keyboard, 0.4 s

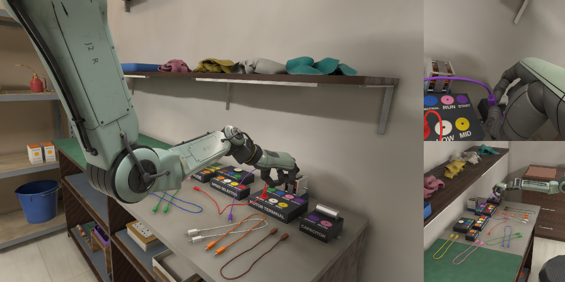R 245 337 772, 34 91 22, 93 -36 2, 0, tips 23 45 127, 27 70 130, 8 54 76, -13 52 67. Base. Camera 468, 1 25 97, 100 -3 0

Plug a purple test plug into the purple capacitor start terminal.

> d52 f2 s22 i15 e25 j11
